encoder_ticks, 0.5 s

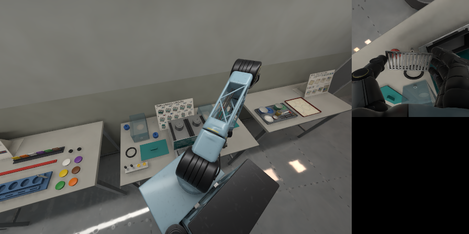R joints 70 63 -9 126 -36 -17 -74, 165 -454 105, 7 -8 -99, 81 59 1, 115, tips 0 -73 176, 30 61 178, 0 65 178, -30 65 178. Torso joints 752. Base. Camera -1 155 1158, 49 -39 -78, -62 -79 0
2844,2768,1950,3477,1635,1851,1203,115,0,-73,176,30,61,178,0,65,178,-30,65,178,752,0,0,2048

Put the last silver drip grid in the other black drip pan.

2649,2800,1902,3541,1631,1737,1045,101,0,-63,177,30,58,179,0,58,179,-30,58,179,752,0,0,2048
